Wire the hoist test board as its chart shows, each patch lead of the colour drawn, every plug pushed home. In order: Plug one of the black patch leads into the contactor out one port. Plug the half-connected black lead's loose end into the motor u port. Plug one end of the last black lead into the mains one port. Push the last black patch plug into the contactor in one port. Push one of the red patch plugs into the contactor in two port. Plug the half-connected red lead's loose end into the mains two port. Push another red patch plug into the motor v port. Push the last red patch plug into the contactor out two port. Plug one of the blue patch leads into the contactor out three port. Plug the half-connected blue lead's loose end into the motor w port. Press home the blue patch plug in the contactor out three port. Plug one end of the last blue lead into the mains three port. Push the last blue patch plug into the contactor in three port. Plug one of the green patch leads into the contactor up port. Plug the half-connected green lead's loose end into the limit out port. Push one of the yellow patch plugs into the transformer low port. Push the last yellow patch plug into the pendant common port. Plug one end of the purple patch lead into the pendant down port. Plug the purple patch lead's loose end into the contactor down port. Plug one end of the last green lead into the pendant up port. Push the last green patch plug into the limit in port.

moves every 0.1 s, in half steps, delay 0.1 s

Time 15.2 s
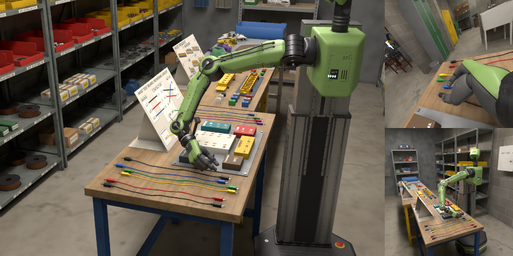C524 R526711637581555481476503403012t515527625i515565626m506544574r490540566e523631704

R512512497496506498500
R512512497496506498500
R514510498499506497500
R514512498499506497500
R512512497498506499500
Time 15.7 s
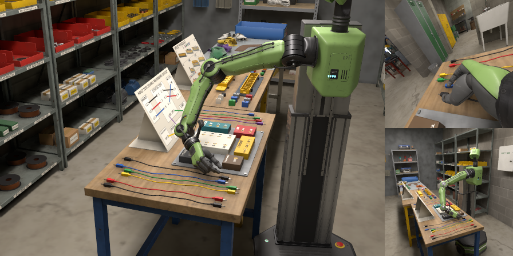C524 R530713636582553476471502404012t515527625i515565626m506544574r490540566e526635707

R513512495498506499500
R511510494499504502500
R510508493
R507506494501502503500
R505506493501502503500
